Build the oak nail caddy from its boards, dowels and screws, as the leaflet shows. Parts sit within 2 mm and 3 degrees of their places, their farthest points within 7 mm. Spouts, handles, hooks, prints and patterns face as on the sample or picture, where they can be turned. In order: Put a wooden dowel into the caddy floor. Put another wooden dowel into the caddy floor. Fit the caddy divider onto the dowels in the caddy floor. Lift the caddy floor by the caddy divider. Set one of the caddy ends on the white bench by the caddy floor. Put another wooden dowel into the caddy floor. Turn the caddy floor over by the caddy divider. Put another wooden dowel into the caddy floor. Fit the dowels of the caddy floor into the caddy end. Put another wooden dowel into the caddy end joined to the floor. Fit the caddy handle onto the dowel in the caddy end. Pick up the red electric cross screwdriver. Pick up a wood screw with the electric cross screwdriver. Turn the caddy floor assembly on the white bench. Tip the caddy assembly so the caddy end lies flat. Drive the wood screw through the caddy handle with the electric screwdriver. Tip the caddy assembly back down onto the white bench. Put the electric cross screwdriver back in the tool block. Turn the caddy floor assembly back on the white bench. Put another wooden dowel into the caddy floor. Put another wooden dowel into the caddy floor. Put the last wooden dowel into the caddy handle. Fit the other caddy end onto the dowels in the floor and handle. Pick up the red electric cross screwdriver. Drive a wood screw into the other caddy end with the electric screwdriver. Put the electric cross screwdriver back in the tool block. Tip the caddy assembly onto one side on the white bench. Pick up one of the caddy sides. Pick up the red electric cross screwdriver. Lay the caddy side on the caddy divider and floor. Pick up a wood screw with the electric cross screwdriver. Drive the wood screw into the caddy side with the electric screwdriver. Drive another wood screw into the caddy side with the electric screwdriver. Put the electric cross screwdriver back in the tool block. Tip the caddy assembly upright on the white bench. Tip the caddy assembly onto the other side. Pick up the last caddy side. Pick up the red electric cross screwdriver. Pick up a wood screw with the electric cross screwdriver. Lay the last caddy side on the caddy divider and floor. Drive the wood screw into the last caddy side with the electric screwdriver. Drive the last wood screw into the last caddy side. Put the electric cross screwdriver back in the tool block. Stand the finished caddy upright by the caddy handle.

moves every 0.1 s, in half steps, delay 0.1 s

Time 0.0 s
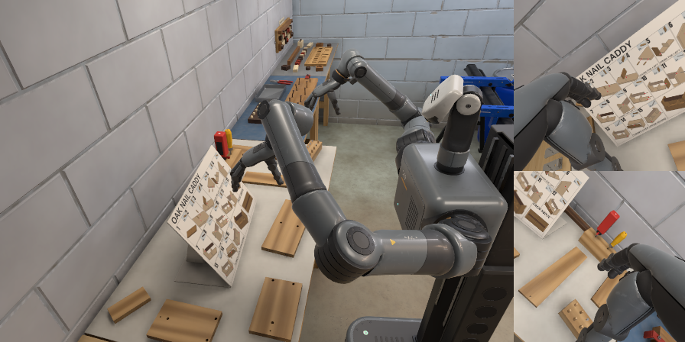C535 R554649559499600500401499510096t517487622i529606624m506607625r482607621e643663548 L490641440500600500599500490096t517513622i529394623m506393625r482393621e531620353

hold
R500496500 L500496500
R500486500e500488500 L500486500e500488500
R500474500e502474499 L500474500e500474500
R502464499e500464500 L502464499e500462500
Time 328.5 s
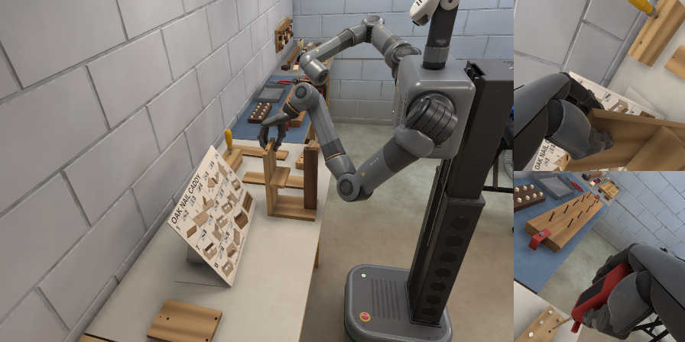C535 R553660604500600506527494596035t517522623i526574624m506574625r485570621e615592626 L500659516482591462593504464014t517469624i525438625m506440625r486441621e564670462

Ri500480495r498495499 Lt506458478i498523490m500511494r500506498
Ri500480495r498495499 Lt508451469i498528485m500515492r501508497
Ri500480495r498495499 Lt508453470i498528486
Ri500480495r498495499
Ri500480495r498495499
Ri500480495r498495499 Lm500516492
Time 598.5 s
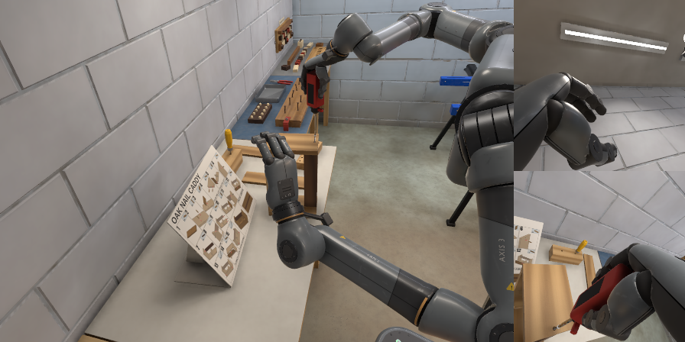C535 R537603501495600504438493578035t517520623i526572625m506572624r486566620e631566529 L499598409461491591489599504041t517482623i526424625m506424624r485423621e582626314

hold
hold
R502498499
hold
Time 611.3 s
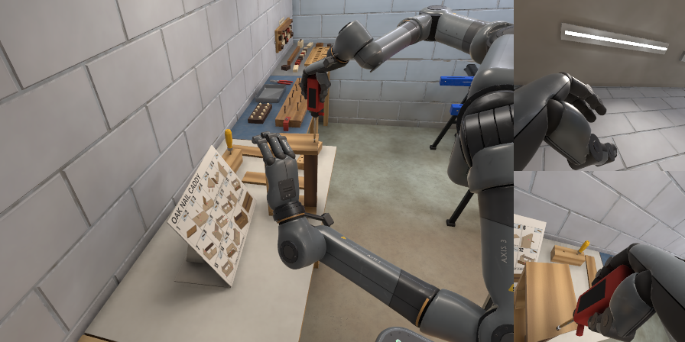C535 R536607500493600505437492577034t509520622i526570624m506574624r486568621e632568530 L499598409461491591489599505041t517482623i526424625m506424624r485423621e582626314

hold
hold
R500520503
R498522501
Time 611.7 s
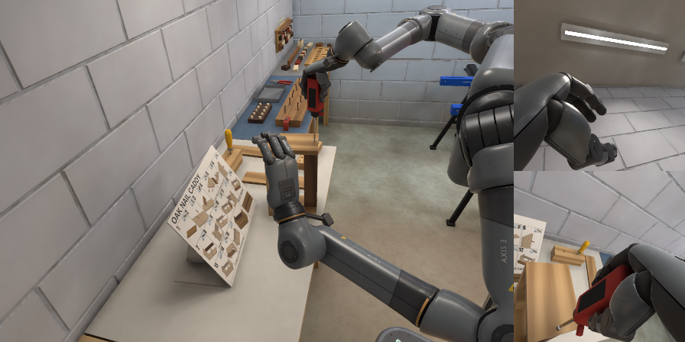C535 R536607500493600505437492577034t509520622i526570624m506574624r486568621e632568530 L499598409461491591489599505041t517482623i526424625m506424624r485423621e582625314

R500524500
R501526502500504497500
R500528503t515551476i498472490m500481494
R500528503t514551476r501492498
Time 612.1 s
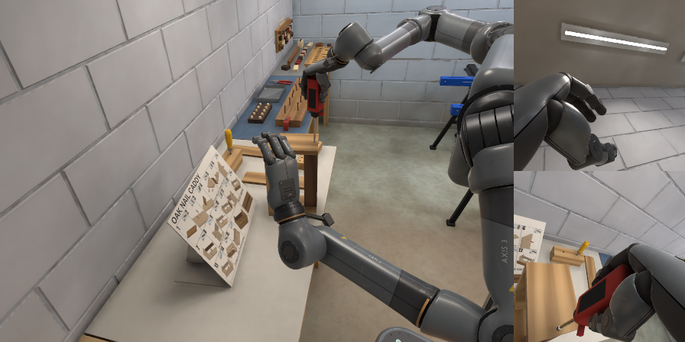C535 R536607499493600506437491577034t509520622i526569624m506574624r486568621e631569529 L499598408461491591488599505041t517482623i526424625m506424624r485423621e582625314

R501530504
hold
R501530504
R501532504
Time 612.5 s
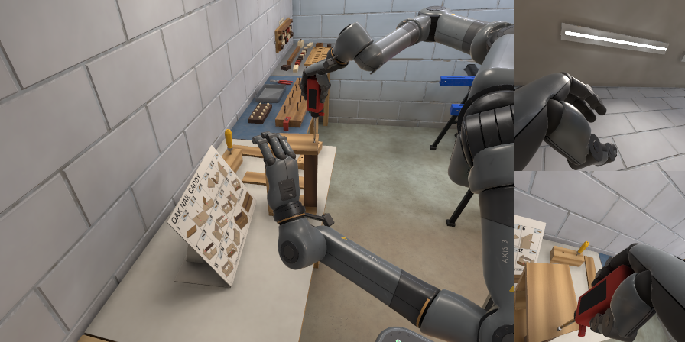C535 R536607499493600506437491577034t506521622i526569624m506574624r485569621e631569529 L499598408461491591488599505041t517482623i526424625m506424624r485423621e582625314

hold
R501532504
hold
R500532507
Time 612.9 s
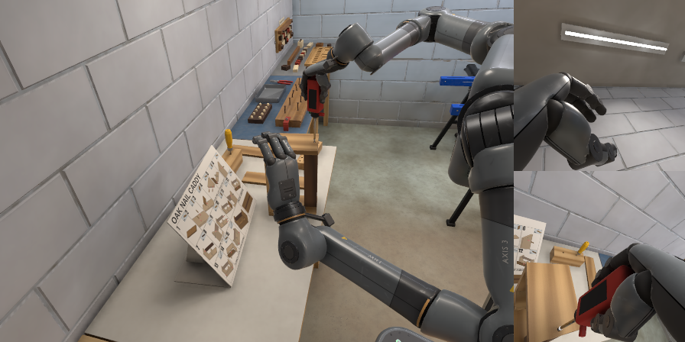C535 R536607499493600507437490577034t506521622i525568624m506574624r485569621e631569529 L499598408461491591488599505041t517482623i526424625m506424624r485423621e582625314

R502534506
hold
R501534504
hold
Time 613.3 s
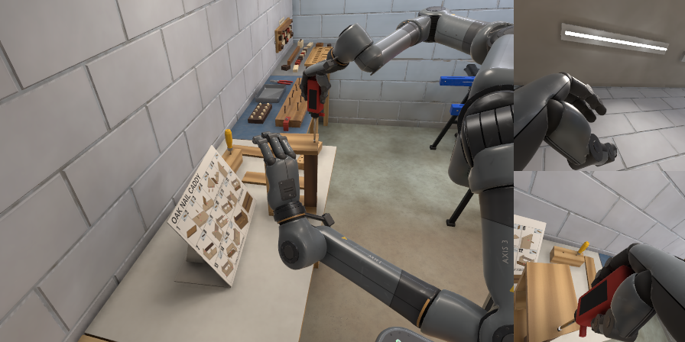C535 R536608499493600507437490577034t505521622i525568624m506574624r485570621e631569529 L499598408461491591488599505041t517482623i526424625m506424624r485423621e582625314

R501536504
hold
R502536506
hold
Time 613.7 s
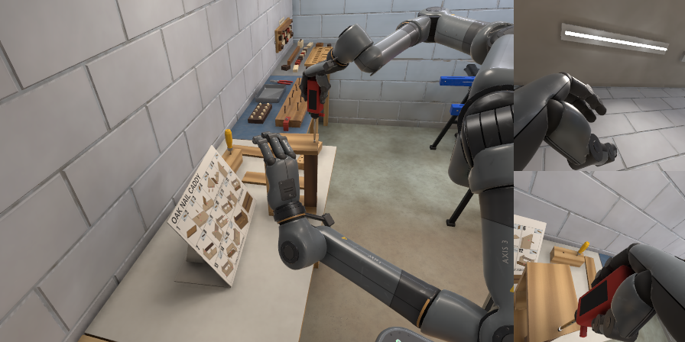C535 R536608499492599507437490577034t504521622i525568624m506574624r485570621e631569529 L499598408461491591488599505041t517482623i526424625m506424624r485423621e582625314

R502536506
R502538506
hold
R502538506
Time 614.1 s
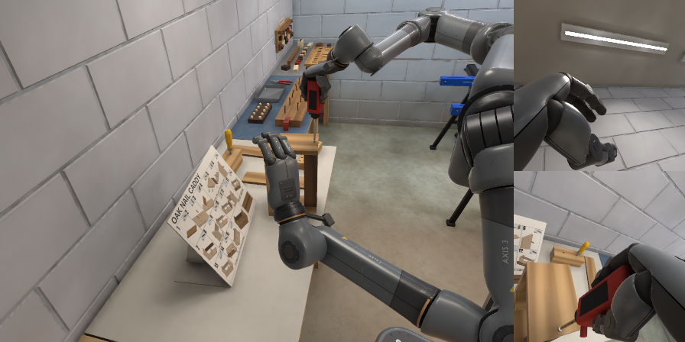C535 R536608499492599507437490577033t504521621i525568624m506575624r485570621e631570529 L499598408461491591488599505041t517482623i526424625m506424624r485423621e582625314

hold
R502538506
R502540506
hold
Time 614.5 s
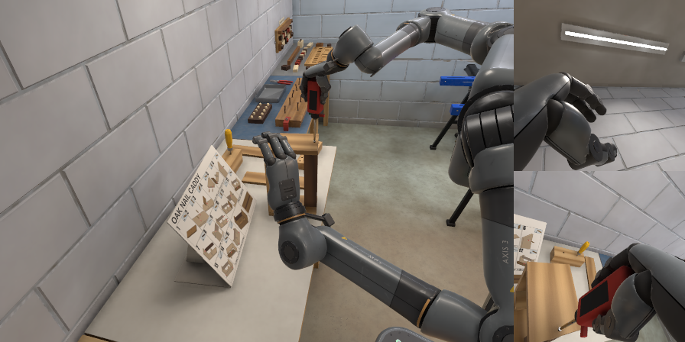C535 R536609499492599507437490577033t503521621i525567624m506575624r485570621e631570529 L499598408461491591488599505041t517482623i526424625m506424624r485423621e582625314

R501540504
hold
R500540507
hold
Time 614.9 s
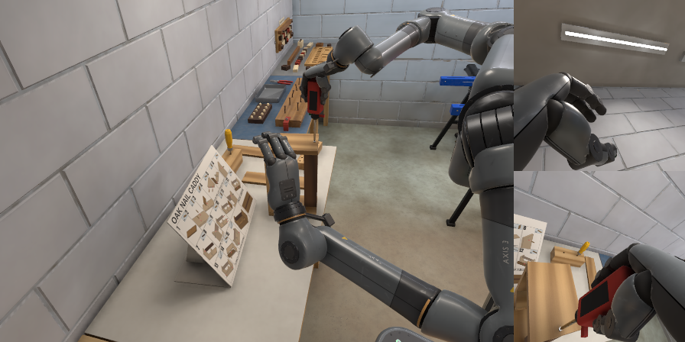C535 R536609499492599507437490577033t503521621i525567624m506575624r485570621e631570529 L499598408461491591488599505041t517482623i526424625m506424624r485423621e582625314

R502542506
hold
hold
hold
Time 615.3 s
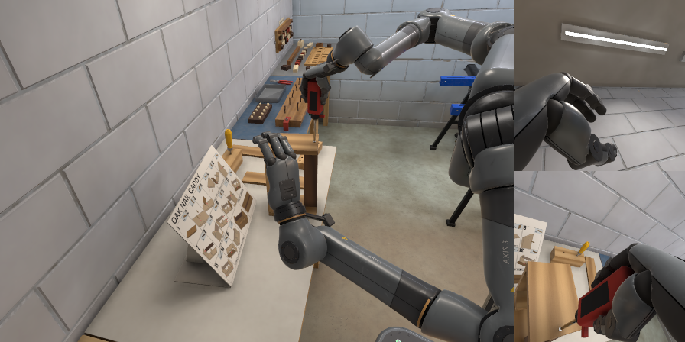C535 R536609499492599507437490577033t502521621i525567624m506575624r485570621e631570529 L500598408461491591488599505041t517482623i526424625m506424624r485423621e582625314

hold
hold
hold
hold
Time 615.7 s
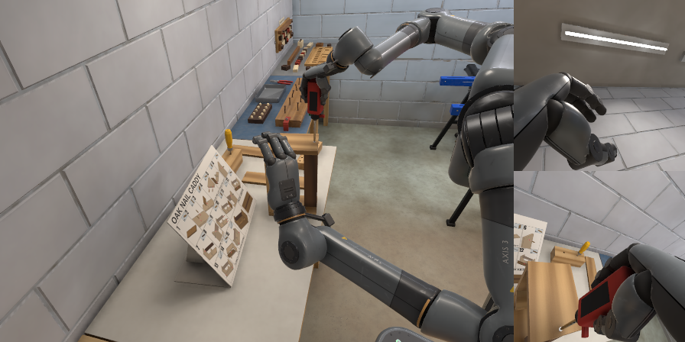C535 R536609499492599507436490577033t502521621i525567624m506575624r485570621e631570529 L499598408461491591488599505041t517482623i526424625m506424624r485423621e582626314

hold
hold
hold
hold
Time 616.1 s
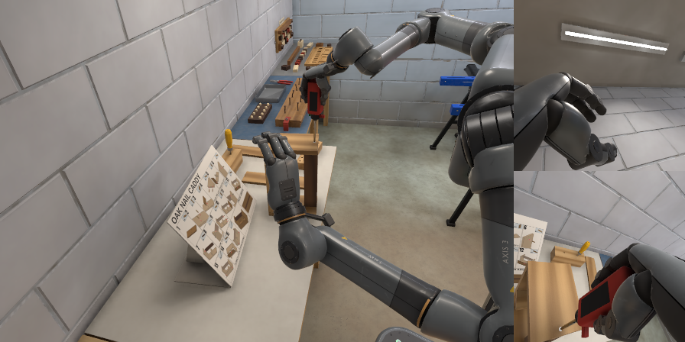C535 R536610499492599507436490577033t502521621i525567624m506575624r485570622e631570529 L499598408461491591488599505041t517482623i526424625m506424624r485423621e582625314

hold
hold
Rt520550478r501491497
hold
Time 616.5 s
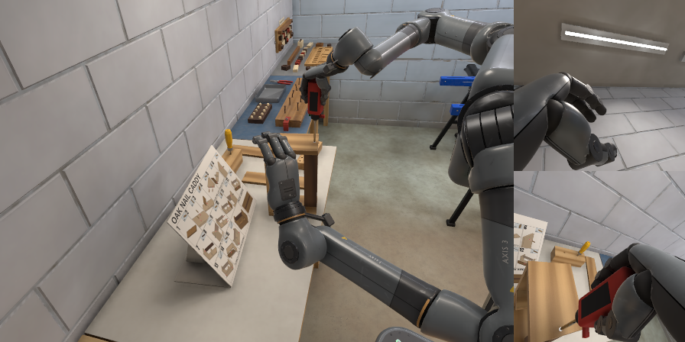C535 R536610499492599507436490576033t500521621i525566623m506575624r485571622e631570529 L499598408461491591488599505041t517482623i526424625m506424624r485423621e582625314

R502534506
R502530506496504495500
R504522505r501492498
R504512502498504497500
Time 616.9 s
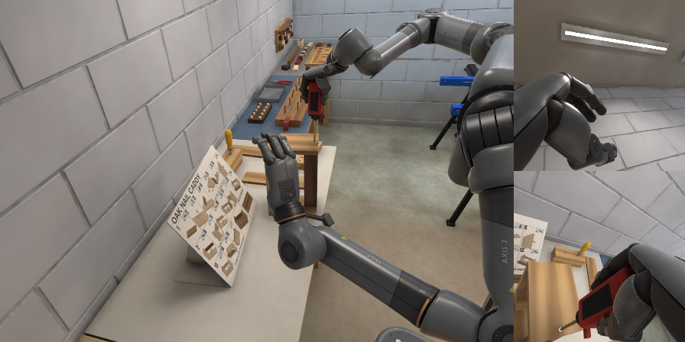C535 R536610499492599507436490576032t498521620i525565623m506574624r485571621e631570529 L499598409461491591489599505041t517482623i526424625m506424624r485423621e582626314

R503502500499504498500e497494500
R502488499500502500500e500486500
R502474499
R502464499t516551477i498474489
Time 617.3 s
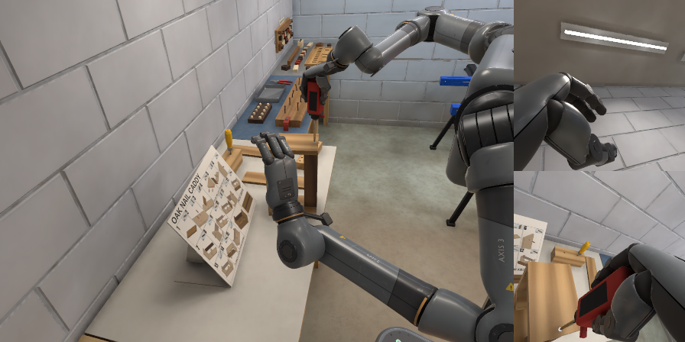C535 R536608499492600506436490577034t505520622i525567624m506574624r485569621e631568529 L499599409461491592489599504041t517482623i526424625m506424624r485423621e582626314

R502458499
R502460499502500499500
R500468500
R500478500t514551477
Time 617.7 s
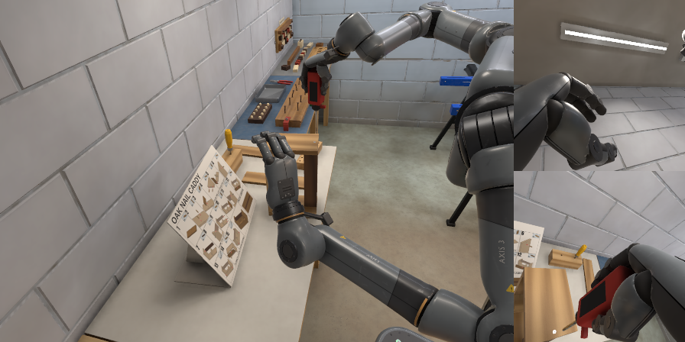C535 R536600499493599507436490577034t504520622i525567624m506574624r485569621e631565529 L499598409461491592489599504041t517482623i526424625m506424624r485423621e582626314

R500488500
R500494500
hold
Rt516550478
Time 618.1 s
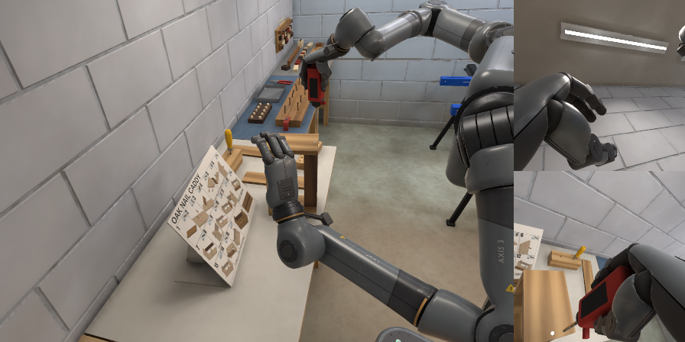C535 R536598499493600507437490577033t501521621i525566624m506574625r485570621e630565529 L499598409461491592489599504041t517482623i526424625m506424624r485423621e582626314

hold
hold
hold
R500500500t516549479
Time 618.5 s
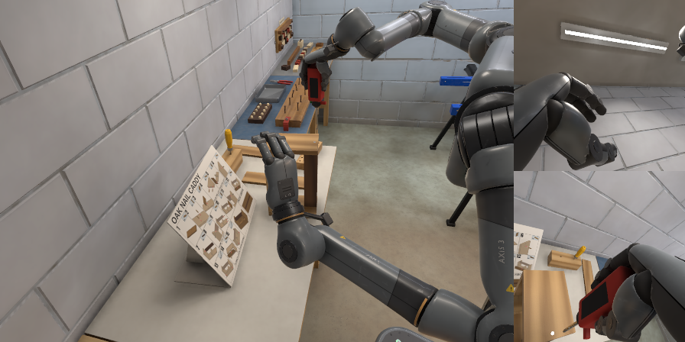C535 R536598499493599507437490577033t500521621i525566624m506574625r485571621e630565529 L499598409461491591489599504041t517482623i526424625m506424624r485423621e582626314

hold
hold
hold
B503500504
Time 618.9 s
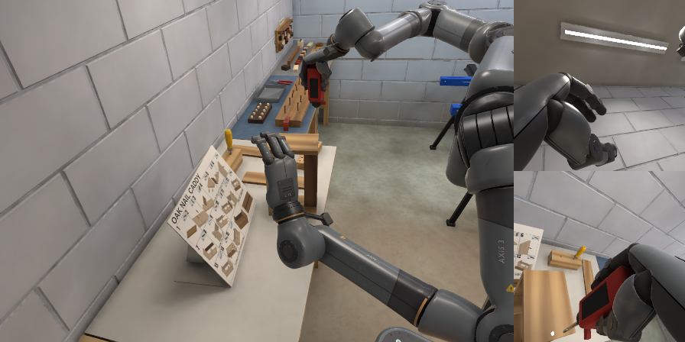C535 R536598499493599507437490577032t499521620i525565624m506574625r485571621e630565529 L499598409461491591489599504041t517482623i526424625m506424624r485423621e582626314

B511500515
B522501531
R490502500 L491504501 B533501546
L486506500 B541502556
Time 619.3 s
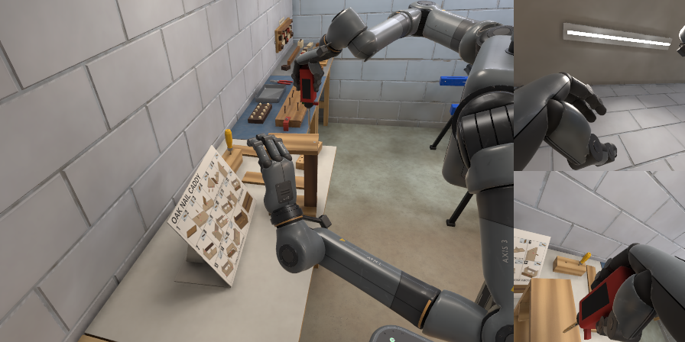C535 R526598496492599507432489572032t499521620i525565624m506574625r485571621e621565531 L495598404455491589488599504041t517482623i526424625m506424624r485423621e582626314

B547503564
R492500498 B552503570
L502500495 B554504571
B553504571
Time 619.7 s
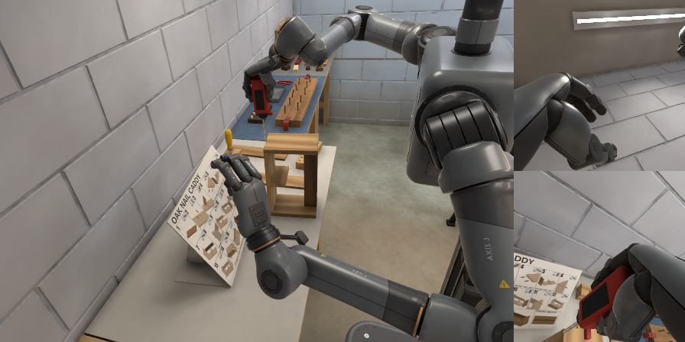C535 R484599481491600504417490555032t499521620i525565624m506574625r485571621e566565536 L475598384436492576488599501041t517482623i526424625m506424624r485423621e582626316

B550503567
B545503558
B537502549
L506498501 B528502537
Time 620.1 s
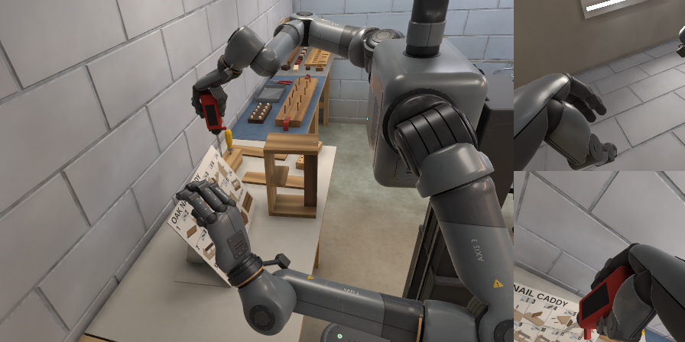C535 R454599461491600503408490539032t499521620i525565624m506574625r485571621e525565531 L463599364423492563488599499041t517482623i526424625m506424624r485423621e583626318

R512494500 B518501522
R514492502 L512496503
R513494507t516549479 L511496505
hold
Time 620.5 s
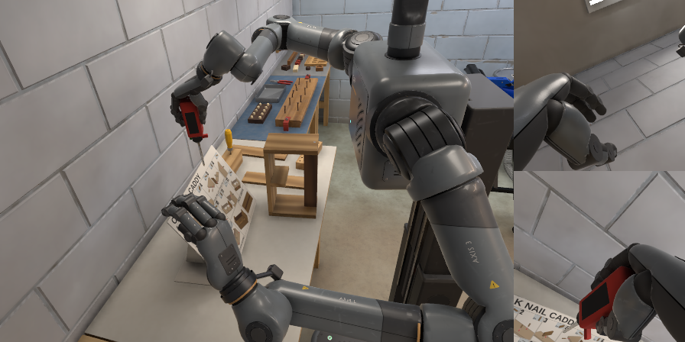C535 R449599456491600503407490535032t498521620i525565624m506574625r485571621e517565529 L461599360421491560488599498041t517482623i526424625m506424624r485423621e582626319

hold
R498498498
L494502497
hold
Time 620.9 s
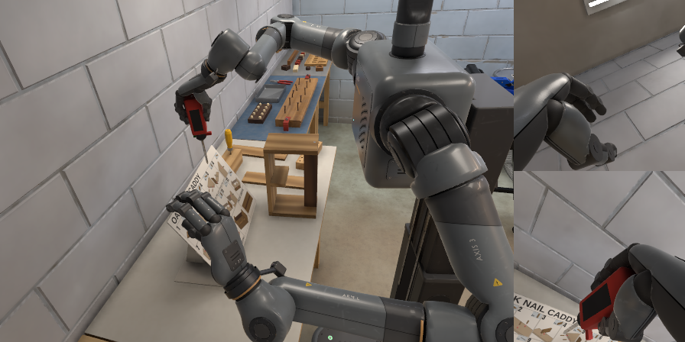C535 R450598457490599502407490535031t496521620i525564624m506574625r485572621e517565530 L462598361421491560488599498041t517482623i526424625m506424624r485423621e582626319

hold
hold
hold
R501492510t520548480
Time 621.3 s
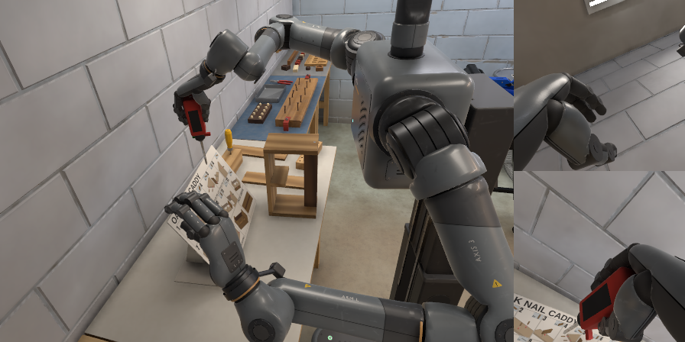C535 R450598457490599502407490535031t496521620i525564624m506574625r485572621e517565529 L462598360420491560488599498041t517482623i526424625m506424624r485423621e582626319

R498486520
R496476541
R498466561500502500500
R500460578
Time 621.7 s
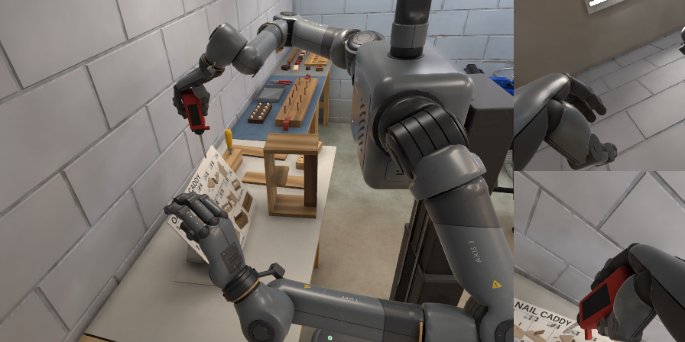C535 R449595463490599503407490535032t497521620i525565624m506574625r485572621e520564532 L461599360420491560488599498041t517482623i526424625m506424624r485423621e582626319

R500460591500502500500
R498466595
R496478595502502500500e568478533
R496488597
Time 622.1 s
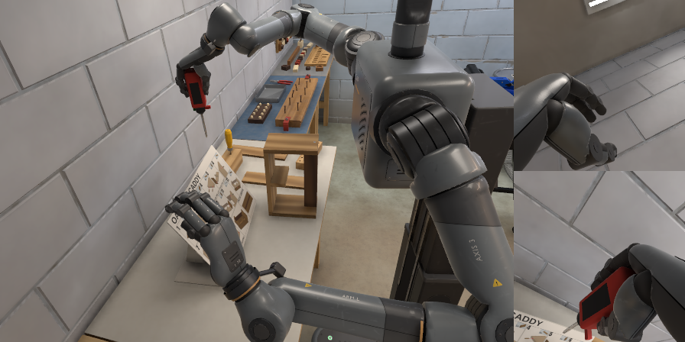C535 R448587485490599503408490537032t497521620i525565624m506574625r485572621e537559542 L462598360420491560488599498041t517482623i526424625m506424624r485423621e582626319

R497494599500502500500
R497496601500504500500
R497498603
R497496601502502500500
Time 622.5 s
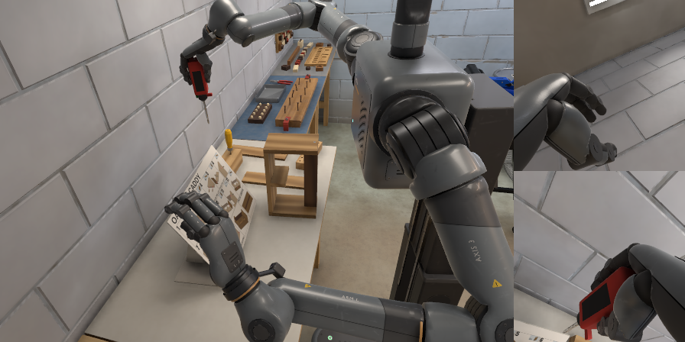C535 R447587508491600503408490538032t497521620i525565624m506574625r485572621e551556547 L462598360420491560488599498041t517482623i526424625m506424624r485423621e582626319

R499496599502502500500
R497498599
R497500599500502500500
R498510591
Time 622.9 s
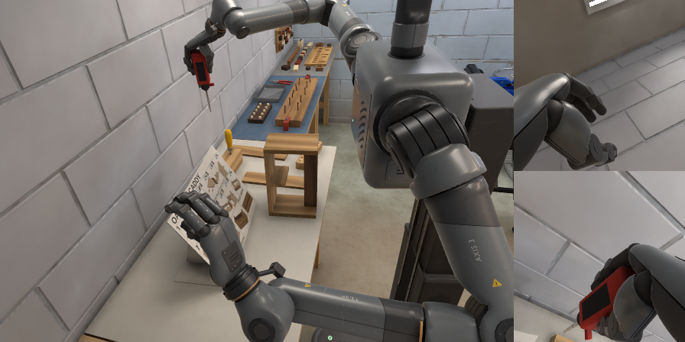C535 R446587527491600503408490539032t497521620i525565624m506574625r485572621e558555548 L462598360420491560488599498041t517482623i526424625m506424624r485423621e582626319

R499526581502502500500
R499548562502504500500
R499568548
R500582536
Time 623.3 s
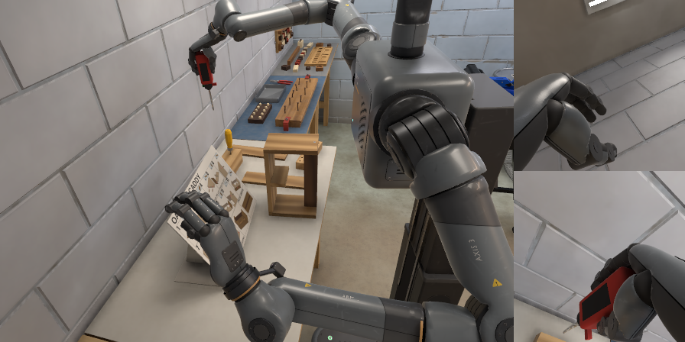C535 R446595543491600504409491541032t497521620i525565624m506574625r485572621e562555548 L462598360420491560488599498041t517482623i526424625m506424624r485423621e582626319

R501590532500502500500
R501592530t520549480m500480493r501492498
R501594530502502500500
R501594530502504500500e488522503
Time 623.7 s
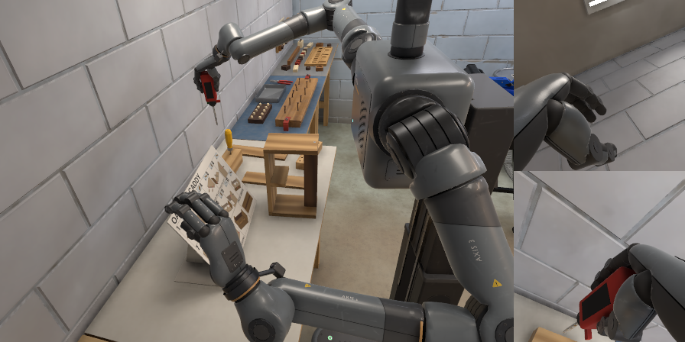C535 R445615551492600504410491542032t498521620i525565624m506574625r485571621e562558549 L462598360420491560488599498041t517482623i526424625m506424624r485423621e582626319

R499594528e482522502
R499592528e480528502
R501594528500502500500e484542504
R501590528e482544502
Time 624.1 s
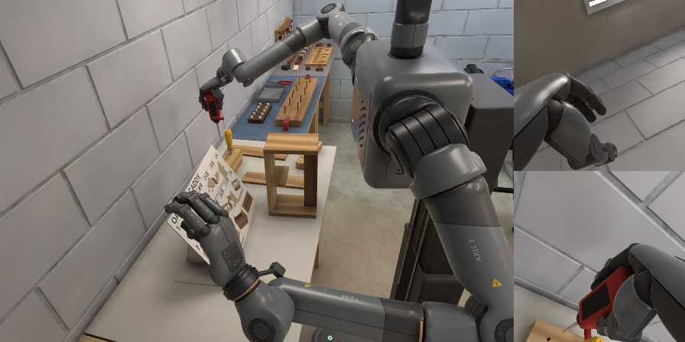C535 R445637558492600504410491543032t498521620i525565624m506574625r485571621e559564550 L462598360420491560488599498041t517482623i526424625m506424624r485423621e582626319

R501584526e482540500
R500572518
R501562510502502500500
R500548504
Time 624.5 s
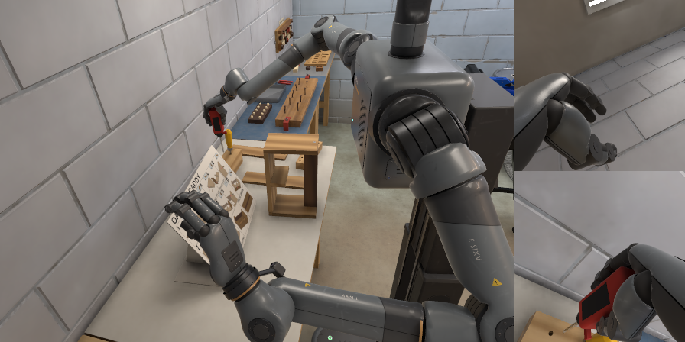C535 R445657563492600504411491544032t498521620i525565624m506574625r485571621e554576550 L462598360420492560488599498041t517482623i526424625m506424624r485423621e582626319

R502536500
R502522500
R502512498
hold
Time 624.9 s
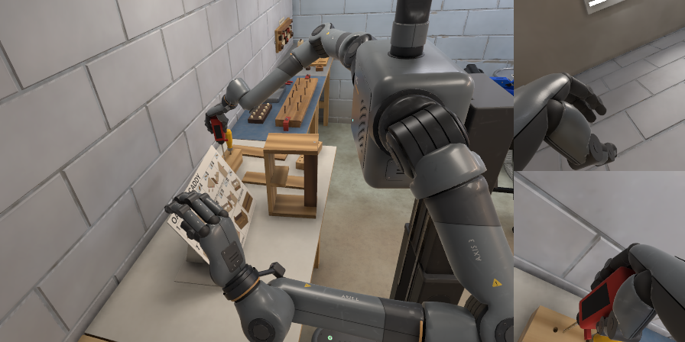C535 R445663563492600505411491545032t498521620i525565624m506574625r485571621e553580549 L462598360420491560488599498041t517482623i526424625m506424624r485423621e582626319

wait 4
R500496500
hold
hold
hold
E492500
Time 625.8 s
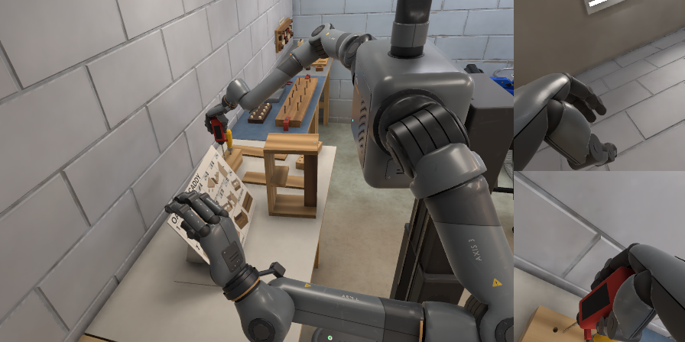C535 R445663563492600505411491545032t498521620i525565624m506574625r485571621e553580549 L462598360420491560488599498041t517482623i526424625m506424624r485423621e582626319

R502496498 E470500
E445500
E432500
E440500
